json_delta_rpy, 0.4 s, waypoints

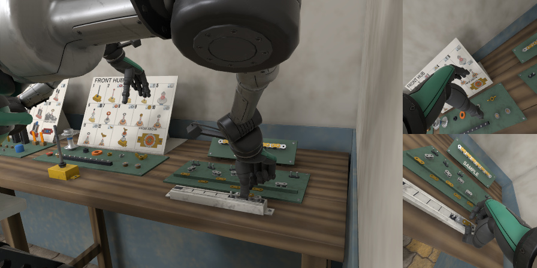R 406 -405 39, 0 0 -100, 100 1 0, 9, tips 18 29 107, 18 62 108, 6 43 74, -10 40 66, -21 39 60. L 589 24 223, 0 0 -100, -100 0 0, 96, tips 15 12 123, 21 -106 124, 4 -106 125, -13 -107 122, -28 -104 102. Base. Camera -210 -598 370, 86 43 -28, 43 -90 -6

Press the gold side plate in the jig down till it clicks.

{"right": {"position": {"x": -0.1, "y": 1.7, "z": -2.6}, "rotation": {"roll": 0.0, "pitch": 0.1, "yaw": -0.1}, "grip": 0.00, "thumb": {"thumb_x": 0.0, "thumb_y": 5.4, "thumb_z": 0.0}, "index": {"index_x": 0.8, "index_y": -7.8, "index_z": 0.1}, "middle": {"middle_x": 0.0, "middle_y": 0.4, "middle_z": -0.4}, "ring": {"ring_x": 0.0, "ring_y": 0.0, "ring_z": -0.2}, "little": {"little_x": 0.3, "little_y": 0.2, "little_z": -0.6}}, "left": {"position": {"x": 0.0, "y": 0.1, "z": 0.0}}, "base": {"forward": -0.1, "left": 0.0, "turn_left": 0.0}}
